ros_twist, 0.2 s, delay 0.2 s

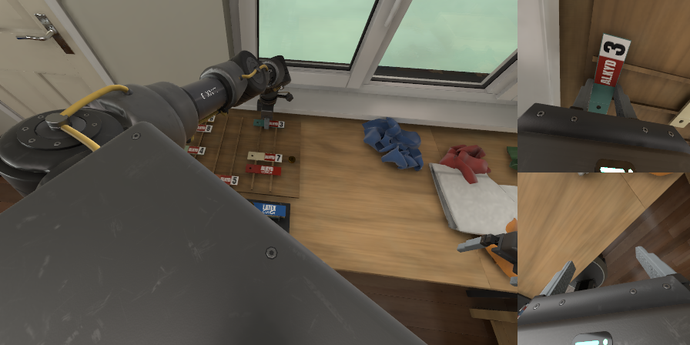R 517 -357 895, 0 0 -100, 0 -100 0, 110. L 635 440 756, 0 0 -100, -84 -55 0, 37. Head 40 60. Camera 102 43 1459, 38 32 -87, 64 -77 0

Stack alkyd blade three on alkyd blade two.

right_twist: {linear: {x: 0.000, y: 0.000, z: 0.000}, angular: {x: 0.00, y: 0.00, z: 0.00}}
right_gripper: {position: 0.110}
left_twist: {linear: {x: 0.001, y: 0.000, z: 0.033}, angular: {x: 0.00, y: 0.00, z: 0.00}}
left_gripper: {position: 0.028}
head: {pan: 0.00, tilt: 0.00}
